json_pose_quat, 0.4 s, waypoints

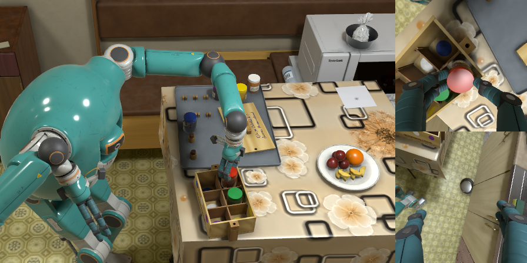R 286 -377 1083, 39 -1 -92, 62 -73 28, 126, tips 0 -75 146, 12 74 147, -12 74 147. L 537 102 861, 0 2 -100, 25 97 2, 42, tips 0 30 145, 12 -29 146, -12 -29 147. Base. Camera 770 -1122 2241, -20 69 -70, 95 31 3
{"right": {"position": [0.286, -0.377, 1.083], "rotation": [0.080, 0.912, 0.358, 0.184], "gripper": 0.126, "thumb": [0.000, -0.075, 0.146], "index": [0.012, 0.074, 0.147], "middle": [-0.012, 0.074, 0.147]}, "left": {"position": [0.537, 0.102, 0.861], "rotation": [0.004, -0.126, -0.992, -0.010], "gripper": 0.042, "thumb": [0.000, 0.030, 0.145], "index": [0.012, -0.029, 0.146], "middle": [-0.012, -0.029, 0.147]}, "base": [0.000, 0.000, 0.000]}

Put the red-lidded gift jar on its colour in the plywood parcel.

{"left": {"position": [0.537, 0.102, 0.835], "rotation": [0.003, -0.127, -0.992, -0.010], "gripper": 0.027, "thumb": [0.000, 0.003, 0.135], "index": [0.012, -0.008, 0.140], "middle": [-0.012, -0.008, 0.141]}}
